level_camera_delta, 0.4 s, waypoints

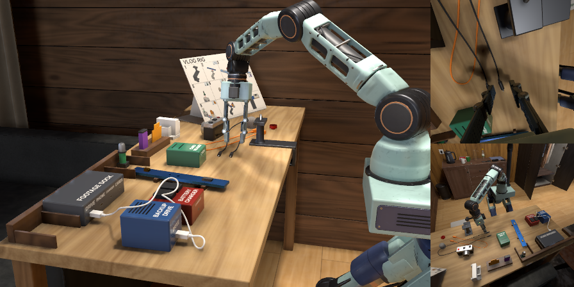R 63 442 1472, -4 98 -20, 97 -1 -26, 40. Base. Camera 506, 0 30 95, 100 1 0

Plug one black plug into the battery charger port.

R502512503501502500500 B500500500
